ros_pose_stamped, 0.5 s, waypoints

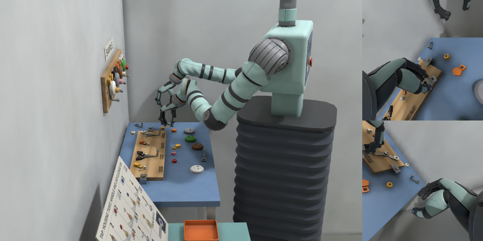R 565 -181 935, 0 0 -100, 86 50 0, 31, tips 12 17 104, 20 61 105, 5 61 105. L 484 -10 907, 0 1 -100, -100 -7 0, 15, tips 12 -23 106, 20 -51 105, 5 -52 104. Base. Camera -176 1676 1639, 31 -88 -37, -94 -33 -1
right_pose: {position: {x: 0.5649, y: -0.1808, z: 0.9347}, orientation: {x: -0.498, y: -0.867, z: 0.001, w: 0.002}}
right_gripper: {position: 0.0310}
right_thumb: {thumb_x: 0.0123, thumb_y: 0.0174, thumb_z: 0.1041}
right_index: {index_x: 0.0198, index_y: 0.0609, index_z: 0.1054}
right_middle: {middle_x: 0.0054, middle_y: 0.0611, middle_z: 0.1052}
left_pose: {position: {x: 0.4844, y: -0.0102, z: 0.9075}, orientation: {x: -0.730, y: 0.684, z: 0.002, w: 0.002}}
left_gripper: {position: 0.0152}
left_thumb: {thumb_x: 0.0120, thumb_y: -0.0233, thumb_z: 0.1060}
left_index: {index_x: 0.0201, index_y: -0.0507, index_z: 0.1049}
left_middle: {middle_x: 0.0055, middle_y: -0.0515, middle_z: 0.1040}
base: {forward: 0.0000, left: 0.0000, turn_left: 0.000}

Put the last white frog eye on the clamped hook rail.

right_pose: {position: {x: 0.5656, y: -0.1793, z: 0.9344}, orientation: {x: -0.498, y: -0.867, z: 0.002, w: 0.002}}
right_thumb: {thumb_x: 0.0123, thumb_y: 0.0169, thumb_z: 0.1045}
right_index: {index_x: 0.0198, index_y: 0.0611, index_z: 0.1054}
right_middle: {middle_x: 0.0054, middle_y: 0.0614, middle_z: 0.1052}
left_pose: {position: {x: 0.5741, y: 0.0602, z: 0.8994}, orientation: {x: -0.538, y: 0.843, z: 0.011, w: -0.006}}
left_gripper: {position: 0.0002}
left_thumb: {thumb_x: 0.0136, thumb_y: -0.0351, thumb_z: 0.1035}
left_index: {index_x: 0.0190, index_y: -0.0453, index_z: 0.1032}
left_middle: {middle_x: 0.0052, middle_y: -0.0473, middle_z: 0.1024}
base: {forward: 0.0000, left: -0.0001, turn_left: 0.000}
